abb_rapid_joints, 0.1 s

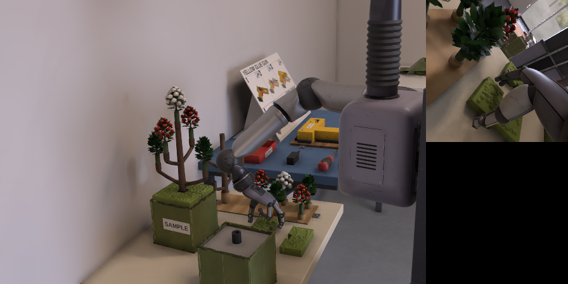R joints 93 23 53 83 -58 -85 -145, 403 -96 23, 0 0 -100, -97 -23 0, 76, tips 13 -5 104, 20 84 106, 5 84 105, -8 34 56. Torso joints 735. Base. Camera -330 1035 705, 59 -74 -31, -79 -61 -6
MoveAbsJ [92.7,22.9,53.3,82.9,-57.6,-84.5,-145.4], vmax, fine, tool0;
g_MoveTo 75.9;
Set_thumb [12.8,-4.8,104.3];
Set_index [19.6,83.5,105.5];
Set_middle [5.3,84.0,105.3];
Set_ring [-8.4,33.7,55.9];
Set_torso [735.4];
Set_base [0.0,0.0,0.0];

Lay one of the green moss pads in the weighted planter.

MoveAbsJ [92.5,23.0,53.2,82.9,-57.8,-84.2,-145.5], vmax, fine, tool0;
g_MoveTo 74.7;
Set_thumb [12.8,-2.3,104.3];
Set_index [19.6,81.5,105.5];
Set_middle [5.4,81.9,105.3];
Set_ring [-8.3,33.7,56.0];
Set_base [-0.2,0.2,0.0];
